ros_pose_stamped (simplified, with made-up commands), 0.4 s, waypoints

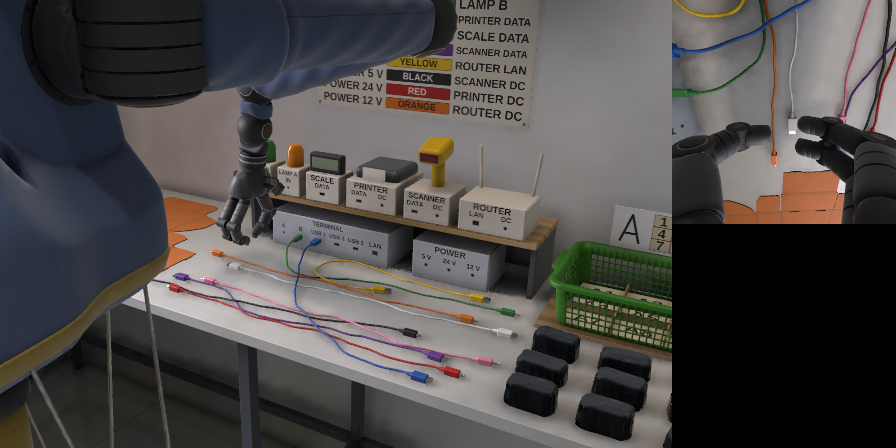R 703 41 74, -2 10 -99, -99 16 4, 29, tips 0 -26 159, 15 25 160, -15 25 160. Base. Camera -550 -763 662, 85 39 -35, 42 -91 0
pose: {position: {x: 0.7034, y: 0.0412, z: 0.0744}, orientation: {x: -0.645, y: 0.762, z: 0.045, w: 0.022}}
gripper: {position: 0.0288}
thumb: {thumb_x: 0.0000, thumb_y: -0.0264, thumb_z: 0.1586}
index: {index_x: 0.0152, index_y: 0.0251, index_z: 0.1604}
middle: {middle_x: -0.0152, middle_y: 0.0249, middle_z: 0.1601}
base: {forward: 0.0000, left: 0.0000, turn_left: 0.000}

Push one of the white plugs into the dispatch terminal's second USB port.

pose: {position: {x: 0.6970, y: 0.0570, z: 0.0477}, orientation: {x: -0.730, y: 0.682, z: 0.046, w: 0.019}}
gripper: {position: 0.0289}
index: {index_x: 0.0152, index_y: 0.0252, index_z: 0.1603}
middle: {middle_x: -0.0152, middle_y: 0.0250, middle_z: 0.1600}
base: {forward: -0.0001, left: 0.0000, turn_left: 0.000}
